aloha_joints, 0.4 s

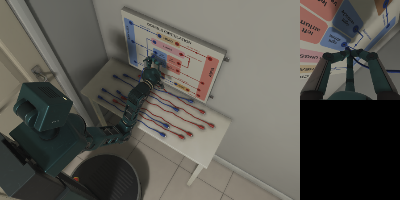R joints 6 28 129 6 -68 -103, 626 62 304, 76 63 -12, -64 75 -14, 6, tips 0 -9 151, 10 6 151, -11 6 152. Torso joints 460. Base. Camera 30 -455 1262, 37 33 -87, 64 -76 -2
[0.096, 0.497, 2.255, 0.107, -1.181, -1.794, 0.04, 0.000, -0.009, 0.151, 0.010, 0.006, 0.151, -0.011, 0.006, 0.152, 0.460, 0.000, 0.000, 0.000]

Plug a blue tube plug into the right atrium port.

[0.085, 0.526, 2.200, 0.096, -1.164, -1.792, 0.00, 0.000, -0.007, 0.149, 0.004, 0.003, 0.148, -0.006, 0.003, 0.149, 0.460, 0.000, 0.000, 0.000]
